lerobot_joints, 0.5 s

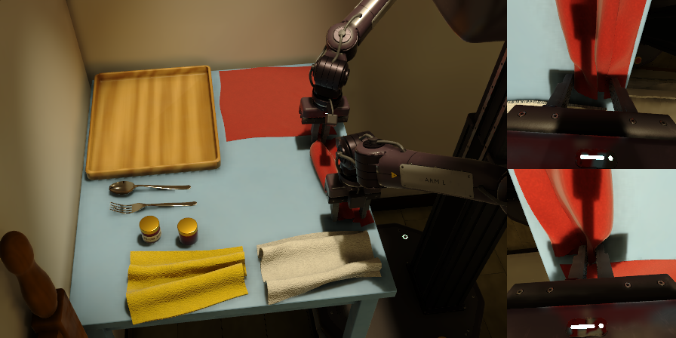R joints -16 28 -34 93 -23 -60 -29, 264 -161 16, 5 0 -100, 100 0 5, 12. L joints -4 23 -49 88 -31 -65 -10, 243 77 14, -3 0 -100, -100 1 3, 54. Torso joints 944. Base. Camera 548 810 1039, -8 -65 -75, -99 12 0
{"right_j1.pos": -15.8, "right_j2.pos": 28.0, "right_j3.pos": -33.7, "right_j4.pos": 93.3, "right_j5.pos": -22.5, "right_j6.pos": -59.7, "right_j7.pos": -28.5, "right_grip.pos": 11, "left_j1.pos": -4.2, "left_j2.pos": 23.0, "left_j3.pos": -49.2, "left_j4.pos": 87.5, "left_j5.pos": -31.4, "left_j6.pos": -64.8, "left_j7.pos": -9.7, "left_grip.pos": 49, "t1.pos": 943.8, "forward.pos": 0.0, "left.pos": 0.0, "turn_left.pos": 0.0}

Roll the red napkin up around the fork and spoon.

{"right_j1.pos": -15.7, "right_j2.pos": 27.9, "right_j3.pos": -33.7, "right_j4.pos": 93.2, "right_j5.pos": -22.7, "right_j6.pos": -59.8, "right_j7.pos": -28.5, "right_grip.pos": 9, "left_j1.pos": -3.8, "left_j2.pos": 23.5, "left_j3.pos": -50.3, "left_j4.pos": 87.3, "left_j5.pos": -29.8, "left_j6.pos": -64.1, "left_j7.pos": -9.8, "left_grip.pos": 38, "t1.pos": 943.5, "forward.pos": 0.1, "left.pos": 0.1, "turn_left.pos": 0.0}
